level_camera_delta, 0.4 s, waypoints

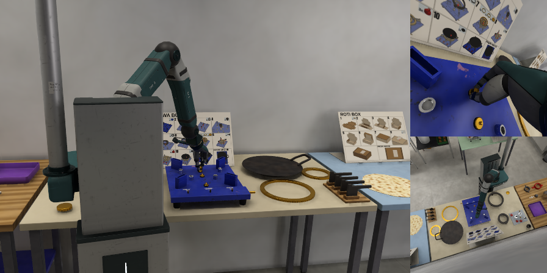R -7 583 1597, 0 100 0, 54 0 84, 3, tips 15 34 125, 16 58 125, 6 45 71. Base. Camera 1464, 1 26 97, 100 -3 0

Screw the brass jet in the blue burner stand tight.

R500500499500500500509t498494500i502506500m500500499 B500500500
